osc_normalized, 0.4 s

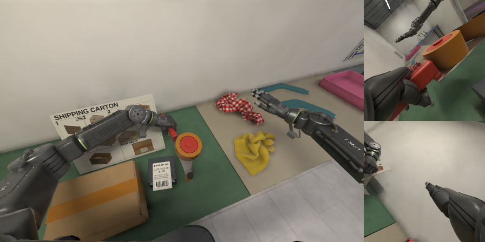R 578 -318 1018, 49 50 -71, 50 50 70, 25, tips 47 87 62, 23 121 81, 4 129 85, -15 122 82, -33 105 70. L 518 55 919, 7 -21 -97, -21 95 -22, 0, tips 12 -22 107, 18 -29 86, 4 -25 71, -11 -34 71, -17 -24 66. Base. Camera 131 1 1449, 66 1 -75, 2 -100 0

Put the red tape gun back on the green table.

[0.000, -0.002, -0.001, 0.000, 0.000, 0.000, 0.38, 0.000, 0.000, 0.000, 0.000, 0.000, 0.000, 0.000, 0.000, 0.000, 0.000, 0.000, 0.000, 0.000, 0.000, 0.000, 0.115, -0.233, -0.348, 0.117, 0.068, -0.041, 1.00, 0.000, 0.000, 0.000, 0.000, 0.000, 0.000, 0.000, 0.000, 0.000, 0.000, 0.000, 0.000, 0.000, 0.000, 0.000, 0.000, 0.000, 0.000]
